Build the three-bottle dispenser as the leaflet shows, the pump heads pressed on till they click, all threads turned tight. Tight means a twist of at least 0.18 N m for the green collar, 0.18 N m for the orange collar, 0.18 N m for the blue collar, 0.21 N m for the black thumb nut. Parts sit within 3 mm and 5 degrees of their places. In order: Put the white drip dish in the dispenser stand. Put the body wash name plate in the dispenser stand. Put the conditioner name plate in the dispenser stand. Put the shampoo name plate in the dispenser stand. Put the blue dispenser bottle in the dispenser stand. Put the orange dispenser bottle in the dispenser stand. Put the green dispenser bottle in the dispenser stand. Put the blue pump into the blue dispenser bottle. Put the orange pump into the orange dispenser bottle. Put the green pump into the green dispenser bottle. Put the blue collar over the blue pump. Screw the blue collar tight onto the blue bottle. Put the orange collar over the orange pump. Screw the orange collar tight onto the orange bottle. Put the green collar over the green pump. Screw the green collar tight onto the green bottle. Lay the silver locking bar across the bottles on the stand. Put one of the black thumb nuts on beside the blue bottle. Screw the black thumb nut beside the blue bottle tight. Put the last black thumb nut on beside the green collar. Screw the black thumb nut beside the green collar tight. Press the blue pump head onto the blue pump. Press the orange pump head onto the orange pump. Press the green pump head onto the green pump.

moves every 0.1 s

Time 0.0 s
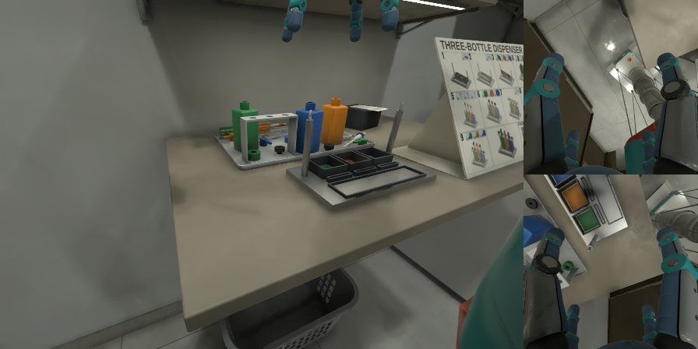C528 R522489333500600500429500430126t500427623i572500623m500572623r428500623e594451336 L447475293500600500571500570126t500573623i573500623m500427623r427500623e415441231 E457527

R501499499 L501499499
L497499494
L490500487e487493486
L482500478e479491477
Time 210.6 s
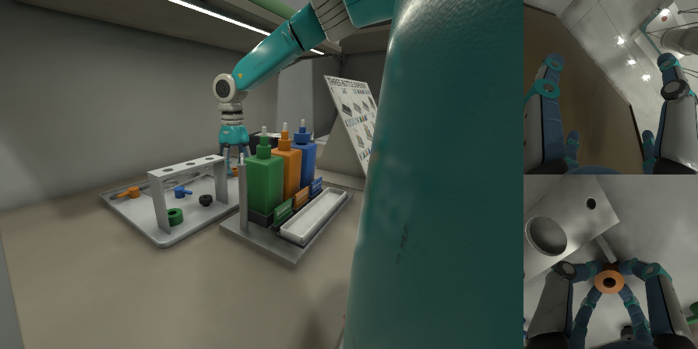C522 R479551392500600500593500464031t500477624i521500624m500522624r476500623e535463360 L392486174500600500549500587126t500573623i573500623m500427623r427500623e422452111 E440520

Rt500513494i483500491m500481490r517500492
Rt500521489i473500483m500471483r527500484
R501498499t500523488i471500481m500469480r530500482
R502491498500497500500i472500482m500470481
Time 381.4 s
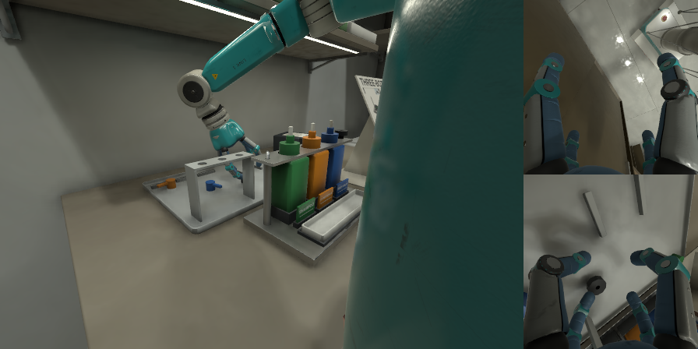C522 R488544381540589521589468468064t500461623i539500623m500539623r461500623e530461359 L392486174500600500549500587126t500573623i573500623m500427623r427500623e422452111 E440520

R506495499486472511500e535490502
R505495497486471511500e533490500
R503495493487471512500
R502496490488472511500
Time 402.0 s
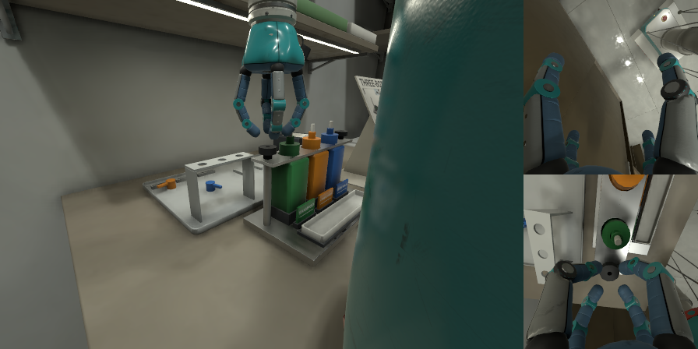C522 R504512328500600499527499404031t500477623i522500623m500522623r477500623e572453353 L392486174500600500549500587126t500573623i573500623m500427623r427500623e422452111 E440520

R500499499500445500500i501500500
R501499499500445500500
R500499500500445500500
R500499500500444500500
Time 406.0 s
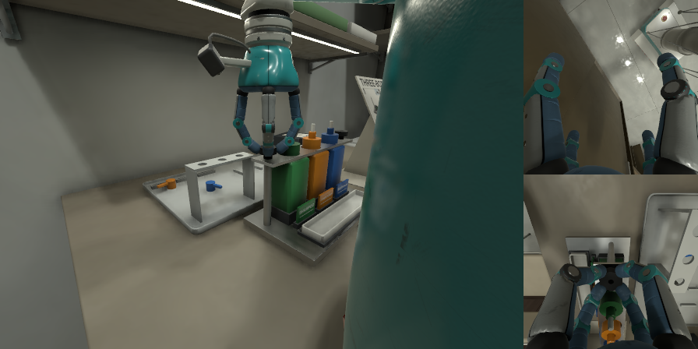C522 R503519327500600499510501600020t500484622i517500623m500517623r483500623e570457355 L392487174500600500549500587126t500573623i573500623m500427623r427500623e422452111 E440520

R501498499500556501500
R501498499500555500500
R501498499500555500500e500497499
R501499499501556500500
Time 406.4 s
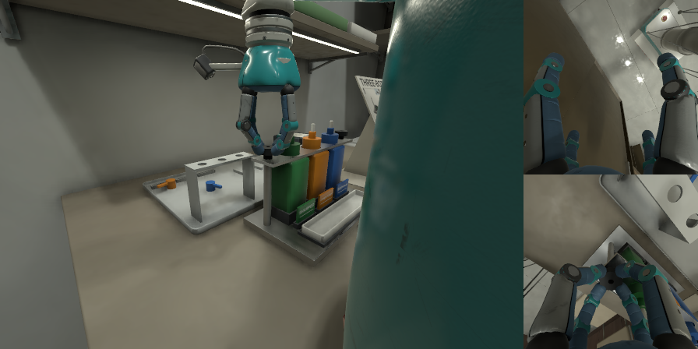C522 R503519327500600499580501560020t500484623i517500623m500517622r483500623e570456355 L392486174500600500549500587126t500573623i573500623m500427623r427500623e422452111 E440520

R501498499501556500500
R501498499500555500500
R501498499500555500500
R501498499500555500500
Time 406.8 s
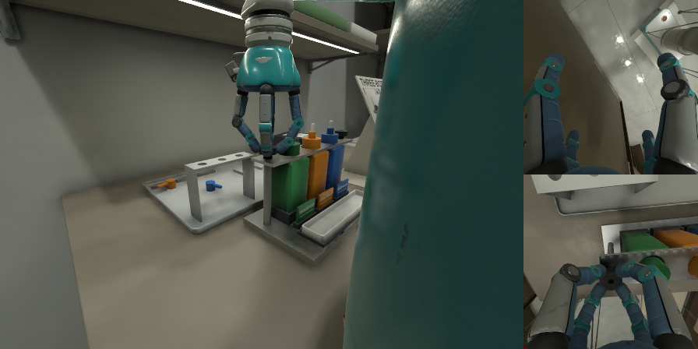C522 R503519327500600500598500482020t500484623i517500623m500517622r483500623e570456355 L392486174500600500549500587126t500573623i573500623m500427623r427500623e422452111 E440520

R501498499500556500500
R501498499500556500500
R501498499500556500500
R501498499501555500500
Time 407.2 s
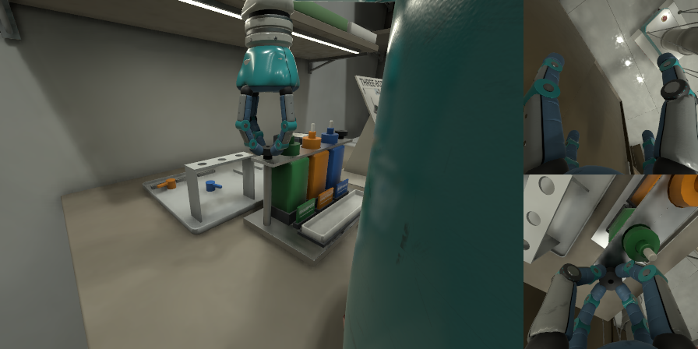C522 R503519327500600499553499415020t500484623i517500623m500517622r483500623e570456355 L392486174500600500549500587126t500573623i573500623m500427623r427500623e422452111 E440520

R501498499501556500500
R500498499500555500500e499497500
R501498499500555500500
R501498499500556500500
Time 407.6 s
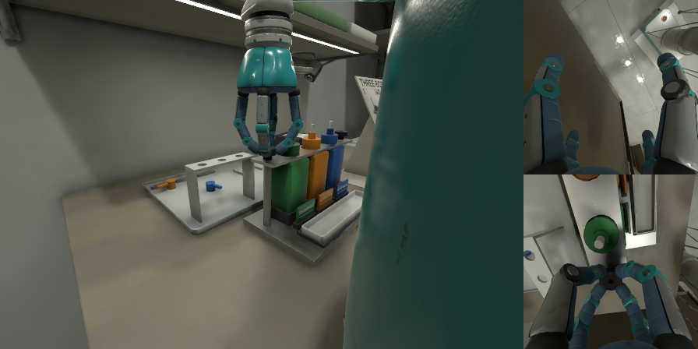C522 R503519327500600500474500403020t500484623i517500623m500517622r483500623e570456355 L392487174500600500549500587126t500573623i573500623m500427623r427500623e422452111 E440520

R500499499500556500500
R500498499500552500500
R501498499500532500500
R500498499500512500500
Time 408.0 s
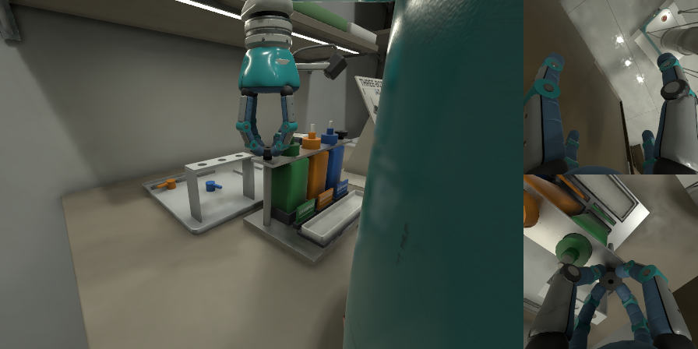C522 R503519327501600499424500435020t500484623i517500623m500517622r483500623e570456355 L392487174500600500549500587126t500573623i573500623m500427623r427500623e422452111 E440520

hold
hold
R501495499500498501500t500511495i483500491m500484492r517500492
R501492499500497500500t500504499i494500498m500494498r506500498
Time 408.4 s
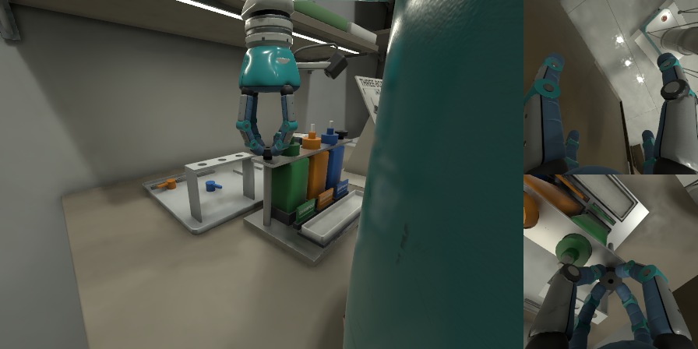C522 R503519327500600499425500434021t500483623i517500623m500518623r483500623e570456354 L392487174500600500549500587126t500573623i573500623m500427623r427500623e422452111 E440520

R500491499500494500500t500499500i501500500m500501500r499500500
R500489500500488500500t500498499i502500499m500502499r499500499
R503486501500472500500t500497499i503500499m500503499r497500499
R504486503500455500500t500495500i505500500m500504500r495500500
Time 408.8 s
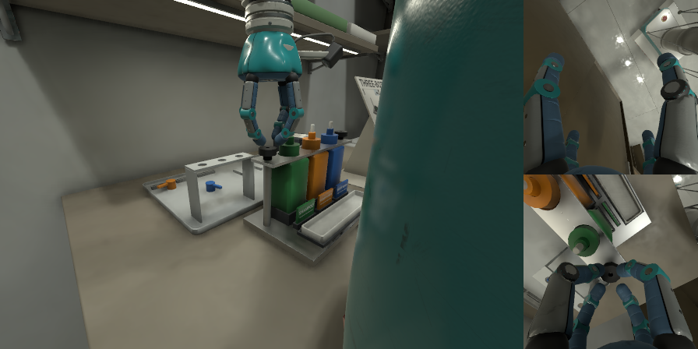C522 R503514328501600499449500414026t500480622i519500622m500519622r481500623e571455354 L392487174500600500549500587126t500573623i573500623m500427623r427500623e422452111 E440520

R503491503500447501500i505500501m500504501
R502496501500445500500
R501499500500444500500r498500500
R500499500500445500500t500499500
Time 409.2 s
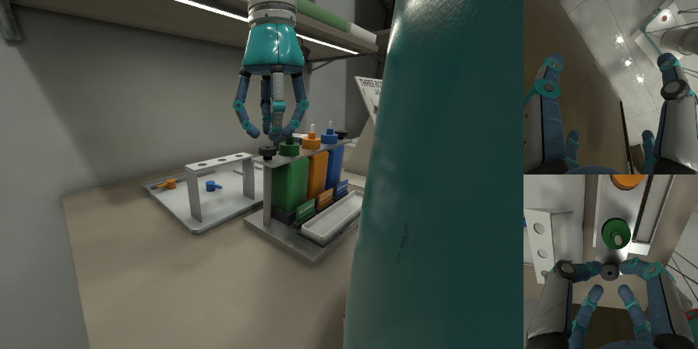C522 R504513328500600499528499404031t500477623i523500623m500522623r477500623e572454353 L392487174500600500549500587126t500573623i573500623m500427623r427500623e422452111 E440520

R501499500500445500500m500501500
R501499499500445500500
R501499499500445500500
R500499500500445500500
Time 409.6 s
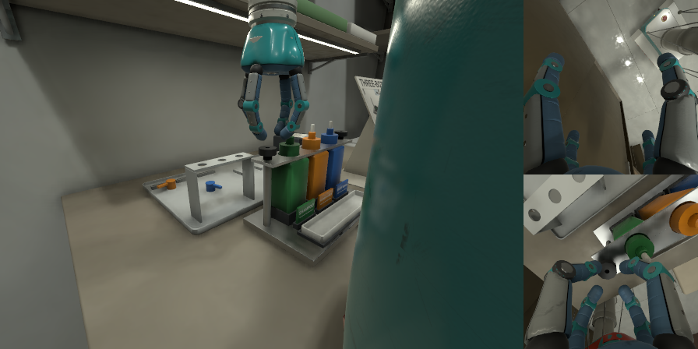C522 R504513328500600499589500455033t500477623i523500623m500523623r477500623e572454353 L392487174500600500549500587126t500573623i573500623m500427623r427500623e422452111 E440520

R500499500500445500500
R501499499500445500500
R501499499500445500500e500497499
R501499500500445500500
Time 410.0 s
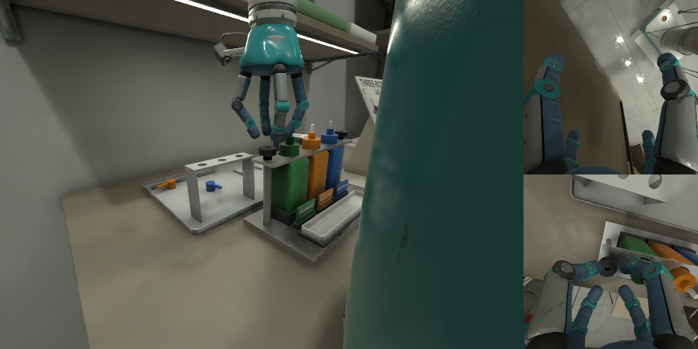C522 R504513328500600500594500535033t500477623i523500623m500523623r477500623e572454353 L392487174500600500549500587126t500573623i573500623m500427623r427500623e422452111 E440520

R500498500500445500500
R501499500499445499500
R501499500499445499500
R500499500500445500500
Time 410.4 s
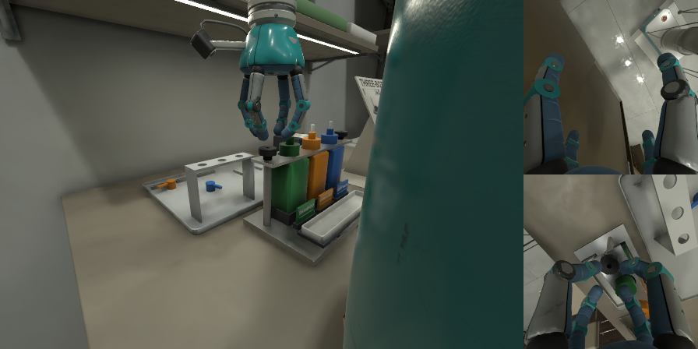C522 R504513328501600499538500592033t500477623i523500623m500523623r477500623e572454353 L392487174500600500549500587126t500573623i573500623m500427623r427500623e422452111 E440520

R500499499500444501500
R501499499500444500500
R501498500500445500500
R500499500500445500500
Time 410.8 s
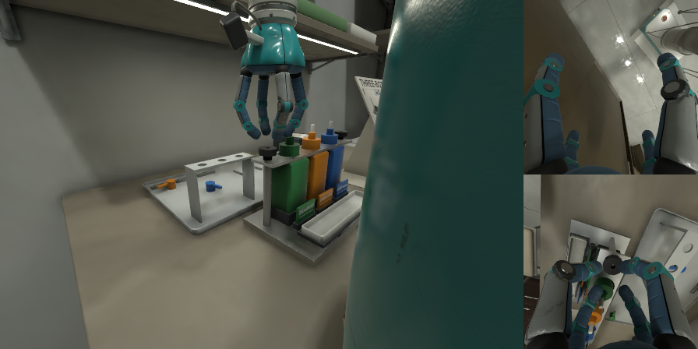C522 R504513328500600500458500591033t500477623i523500623m500523623r477500623e572454353 L392487174500600500549500587126t500573623i573500623m500427623r427500623e422452111 E440520

R500499500499445500500
R500499500500445500500
R499502499500445500500
R498507497500445500500e496504503
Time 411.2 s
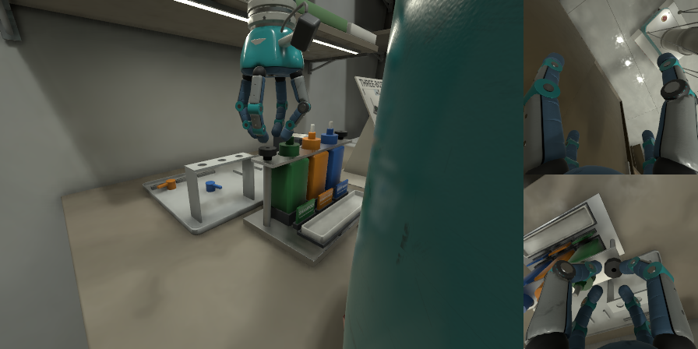C522 R503514328500600500405500531033t500477623i523500623m500523623r477500623e572455354 L392487174500600500549500587126t500573623i573500623m500427623r427500623e422452111 E440520

R498512497500445500500e494504503
R499514498500448500500e495506503
R500509499500468500500e497505502
R501503499500489500500e498501500
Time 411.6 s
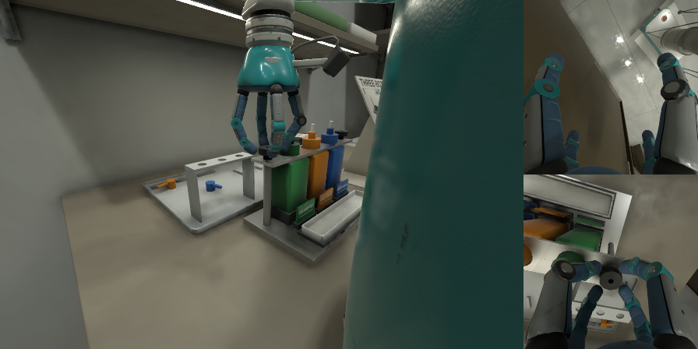C522 R503519327500600499404500473033t500477623i523500623m500523623r477500623e570457355 L392487174500600500549500587126t500573623i573500623m500427623r427500623e422452111 E440520

hold
hold
R500499500500501500500t500503500i496500500m500496500r504500500
R500499500500503500500t500504500i495500500
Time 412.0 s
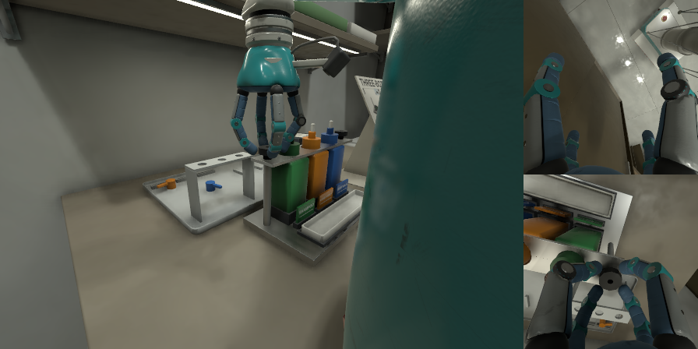C522 R503519327500600499404500473030t500478623i522500623m500522623r478500623e570456355 L392486174500600500549500587126t500573623i573500623m500427623r427500623e422452111 E440520

R501499500500504500500t500504500i495500500m500495500r504500500
R501498500500508500500t500504500i494500500m500495500r505500500
R501499500500526500500t500504500i499500500m500499500r505500500
R500499500500545500500r500500499
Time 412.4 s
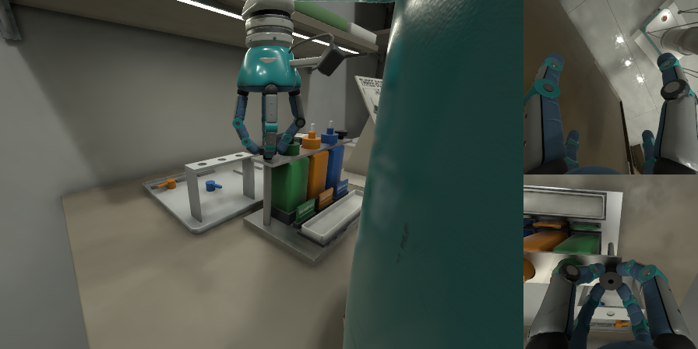C522 R503519327500600499400500501024t500482623i519500624m500520624r481500624e570456355 L392486174500600500549500587126t500573623i573500623m500427623r427500623e422452111 E440520

R500499499500554500500t500505498i490500495m500490496r508500496
R500499499500555500500t500510495i481500490m500482491r516500492
R500499499501555500500t500514492i475500486m500476487r522500488
R501498499501555500500t500514492i477500487
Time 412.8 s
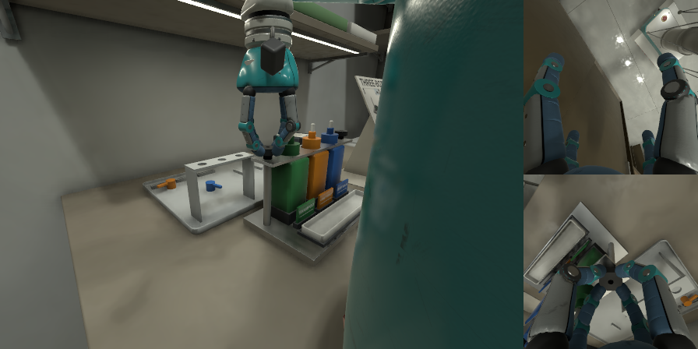C522 R503519327500600500433500574020t500484622i516500623m500517623r483500622e569457355 L392486174500600500549500587126t500573623i573500623m500427623r427500623e422452111 E440520

R501498499500555500500
R501498499500556500500
R501498499500556500500
R501498499500556500500
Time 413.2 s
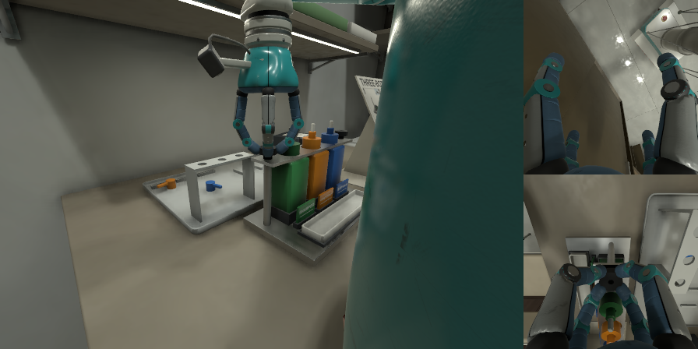C522 R503519327501600499509501600020t500484622i517500623m500517623r483500622e569457355 L392486174500600500549500587126t500573623i573500623m500427623r427500623e422452111 E440520

R501498499501556500500e501497500
R501498499501556500500
R501498499500555500500
R501498499500555501500
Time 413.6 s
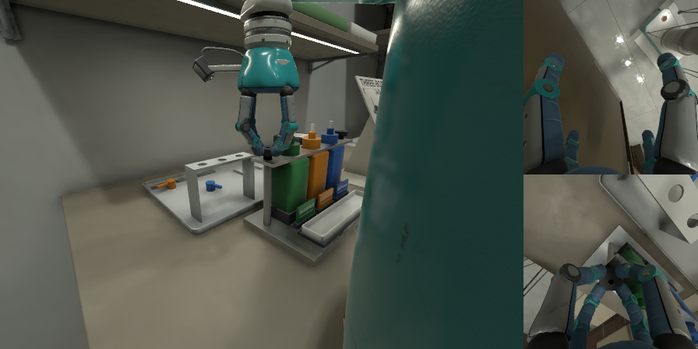C522 R503519327501600499580500560020t500484622i517500623m500517623r483500622e569457355 L392487174500600500549500587126t500573623i573500623m500427623r427500623e422452111 E440520

R501498499501555500500
R501498499500555500500
R501498499500556500500
R501498499500556500500
